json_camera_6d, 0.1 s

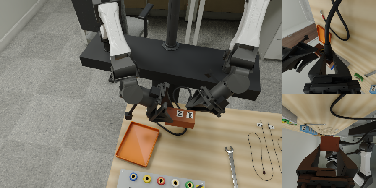R 102 72 733, 92 34 20, 16 -78 60, 50. L 179 46 764, -68 66 32, 72 52 46, 21. Camera 754, -4 -64 -77
{"right": {"position": [0.102, 0.072, 0.733], "rotation": [-0.365, 0.520, 0.773, 0.160, -0.783, 0.602], "gripper": 0.050}, "left": {"position": [0.179, 0.046, 0.764], "rotation": [-0.132, -0.541, 0.831, 0.720, 0.524, 0.455], "gripper": 0.021}}

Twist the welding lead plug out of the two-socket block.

{"right": {"position": [0.102, 0.071, 0.732], "rotation": [-0.290, 0.544, 0.788, 0.153, -0.786, 0.599], "gripper": 0.039}, "left": {"position": [0.179, 0.041, 0.759], "rotation": [-0.180, -0.579, 0.796, 0.624, 0.558, 0.547], "gripper": 0.011}}
